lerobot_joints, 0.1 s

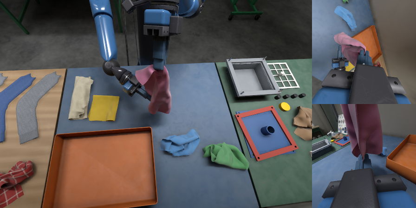R joints -12 -7 74 99 -44 -112, 473 22 144, 55 81 -18, 83 -56 0, 5. L joints -33 8 131 -20 -105 83, 488 37 391, 61 0 -79, 69 -48 54, 3. Torso joints 840. Base. Camera 738 10 704, -39 5 -92, 0 100 6
{"right_j1.pos": -11.7, "right_j2.pos": -6.5, "right_j3.pos": 74.1, "right_j4.pos": 98.9, "right_j5.pos": -43.8, "right_j6.pos": -112.0, "right_grip.pos": 6, "left_j1.pos": -33.3, "left_j2.pos": 8.4, "left_j3.pos": 131.0, "left_j4.pos": -20.3, "left_j5.pos": -105.3, "left_j6.pos": 83.3, "left_grip.pos": 4, "t1.pos": 840.1, "forward.pos": 0.0, "left.pos": 0.0, "turn_left.pos": 0.0}

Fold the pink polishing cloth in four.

{"right_j1.pos": -11.7, "right_j2.pos": -6.5, "right_j3.pos": 74.1, "right_j4.pos": 98.9, "right_j5.pos": -43.8, "right_j6.pos": -112.1, "right_grip.pos": 0, "left_j1.pos": -33.3, "left_j2.pos": 8.4, "left_j3.pos": 131.0, "left_j4.pos": -20.3, "left_j5.pos": -105.3, "left_j6.pos": 83.3, "left_grip.pos": 6, "t1.pos": 840.1, "forward.pos": 0.0, "left.pos": 0.0, "turn_left.pos": 0.0}
